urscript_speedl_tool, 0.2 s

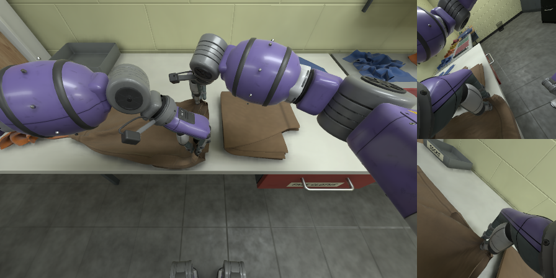R -41 377 435, -1 100 0, -26 0 97, 0, tips 15 36 125, 21 50 126, 2 49 125, -13 47 122. L -34 378 230, 0 100 0, -100 0 -8, 0, tips 14 -37 124, 21 -50 125, 4 -50 126, -13 -47 122. Base. Head 0 55. Camera 1260, 0 82 57, 100 0 0

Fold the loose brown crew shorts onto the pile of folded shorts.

speedl(in_tool([-0.001, -0.003, 0.002, 0.00, 0.00, 0.00]), a=5) # right
rq_move(255) # right
set_thumb([0.000, 0.000, 0.000]) # right
set_index([0.000, 0.000, 0.000]) # right
set_middle([0.000, 0.000, 0.000]) # right
set_ring([0.000, 0.000, 0.000]) # right
speedl(in_tool([0.002, -0.003, 0.000, 0.00, 0.00, 0.00]), a=5) # left
rq_move(255) # left
set_thumb([0.000, 0.000, 0.000]) # left
set_index([0.000, 0.000, 0.000]) # left
set_middle([0.000, 0.000, 0.000]) # left
set_ring([0.000, 0.000, 0.000]) # left
set_base([0.000, 0.000, 0.00])
set_head([0.00, 0.00])
